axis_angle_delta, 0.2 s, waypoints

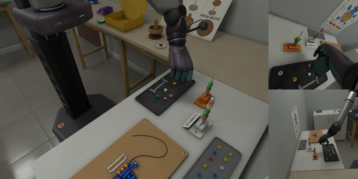R 680 107 85, 0 0 -100, 73 -68 0, 11, tips 17 29 106, 18 65 108, 6 43 74, -10 40 66, -21 39 60. Camera 842 -355 477, -48 55 -68, 78 63 -4

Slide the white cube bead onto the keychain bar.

position: -3.2 -0.5 -0.3; rotation: -0.02 0.02 -1.00 12.5; gripper: 1.1; thumb: 0.0 0.0 0.0; index: 0.0 0.0 0.0; middle: 0.0 0.0 0.0; ring: 0.0 0.0 -0.1; little: -0.1 0.0 -0.1
